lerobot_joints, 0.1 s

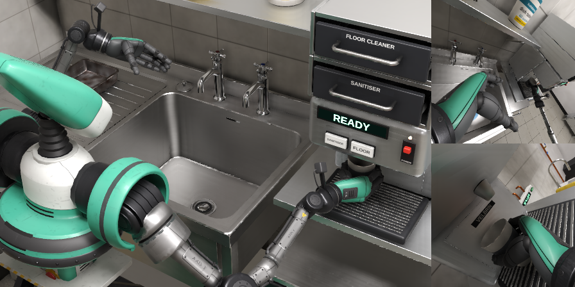R joints 7 45 3 94 -14 -24 145, 616 -493 66, 95 28 -10, 29 -96 1, 55, tips 16 11 124, 21 83 125, 4 80 126, -12 80 121, -28 80 109. L joints 56 33 -12 113 83 -86 76, 455 69 296, -21 -89 -40, -97 14 21, 96, tips 15 12 123, 21 -106 124, 4 -106 125, -13 -107 122, -28 -104 102. Torso joints 300. Camera -730 -995 1181, 65 48 -59, 56 -83 -5
{"right_j1.pos": 7.4, "right_j2.pos": 45.5, "right_j3.pos": 3.2, "right_j4.pos": 93.7, "right_j5.pos": -14.5, "right_j6.pos": -24.2, "right_j7.pos": 145.3, "right_grip.pos": 58, "right_thumb_x.pos": 16.1, "right_thumb_y.pos": 11.0, "right_thumb_z.pos": 124.3, "right_index_x.pos": 21.0, "right_index_y.pos": 82.7, "right_index_z.pos": 125.2, "right_middle_x.pos": 3.9, "right_middle_y.pos": 80.1, "right_middle_z.pos": 125.8, "right_ring_x.pos": -12.4, "right_ring_y.pos": 79.8, "right_ring_z.pos": 121.4, "right_little_x.pos": -27.8, "right_little_y.pos": 80.3, "right_little_z.pos": 109.2, "left_j1.pos": 55.5, "left_j2.pos": 32.8, "left_j3.pos": -12.1, "left_j4.pos": 113.4, "left_j5.pos": 83.2, "left_j6.pos": -85.5, "left_j7.pos": 76.0, "left_grip.pos": 100, "left_thumb_x.pos": 15.0, "left_thumb_y.pos": 12.0, "left_thumb_z.pos": 123.1, "left_index_x.pos": 21.1, "left_index_y.pos": -105.6, "left_index_z.pos": 124.2, "left_middle_x.pos": 4.0, "left_middle_y.pos": -106.2, "left_middle_z.pos": 125.3, "left_ring_x.pos": -12.6, "left_ring_y.pos": -106.9, "left_ring_z.pos": 121.5, "left_little_x.pos": -28.1, "left_little_y.pos": -104.4, "left_little_z.pos": 102.2, "t1.pos": 300.3}

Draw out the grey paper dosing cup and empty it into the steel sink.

{"right_j1.pos": 7.4, "right_j2.pos": 45.4, "right_j3.pos": 3.2, "right_j4.pos": 93.7, "right_j5.pos": -14.5, "right_j6.pos": -24.2, "right_j7.pos": 145.3, "right_grip.pos": 60, "right_thumb_x.pos": 16.1, "right_thumb_y.pos": 10.5, "right_thumb_z.pos": 124.2, "right_index_x.pos": 21.0, "right_index_y.pos": 84.7, "right_index_z.pos": 125.2, "right_middle_x.pos": 3.9, "right_middle_y.pos": 82.1, "right_middle_z.pos": 125.8, "right_ring_x.pos": -12.4, "right_ring_y.pos": 81.8, "right_ring_z.pos": 121.4, "right_little_x.pos": -27.8, "right_little_y.pos": 82.3, "right_little_z.pos": 109.2, "left_j1.pos": 55.5, "left_j2.pos": 32.7, "left_j3.pos": -12.1, "left_j4.pos": 113.4, "left_j5.pos": 83.2, "left_j6.pos": -85.5, "left_j7.pos": 76.0, "left_grip.pos": 100, "left_thumb_x.pos": 15.0, "left_thumb_y.pos": 12.0, "left_thumb_z.pos": 123.1, "left_index_x.pos": 21.1, "left_index_y.pos": -105.6, "left_index_z.pos": 124.2, "left_middle_x.pos": 4.0, "left_middle_y.pos": -106.2, "left_middle_z.pos": 125.3, "left_ring_x.pos": -12.6, "left_ring_y.pos": -106.9, "left_ring_z.pos": 121.5, "left_little_x.pos": -28.1, "left_little_y.pos": -104.4, "left_little_z.pos": 102.2, "t1.pos": 300.2}
